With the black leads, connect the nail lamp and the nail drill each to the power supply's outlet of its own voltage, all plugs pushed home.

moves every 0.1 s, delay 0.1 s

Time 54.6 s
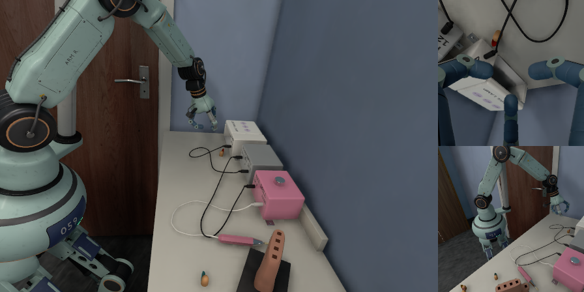C529 R502606485535592516447505585044t500469633i526515633m474515633e437497419

hold
hold
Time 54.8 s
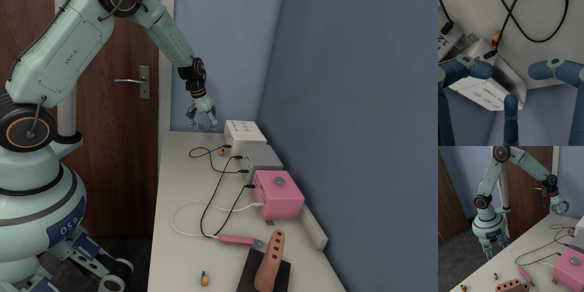C529 R502606485535592516447505585044t500469633i526515633m474515633e437497419

done
